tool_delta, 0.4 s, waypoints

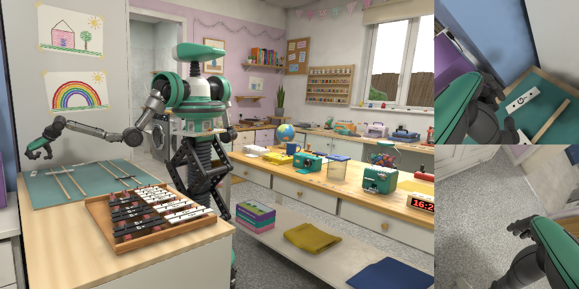R -193 379 2002, 27 96 -5, -74 24 63, 96, tips 15 -12 123, 21 106 124, 4 106 125, -13 107 122, -28 104 102. L -825 361 1252, -7 98 20, 96 1 30, 17, tips 17 -25 106, 17 -69 108, 6 -43 74, -10 -40 66, -22 -39 60. Base. Camera 442, 1 20 98, 100 -3 0

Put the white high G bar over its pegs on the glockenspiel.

R500500500t500500500 L508473542505500481501t500500500i500501500m500500500r500500500l500500500 B500500500
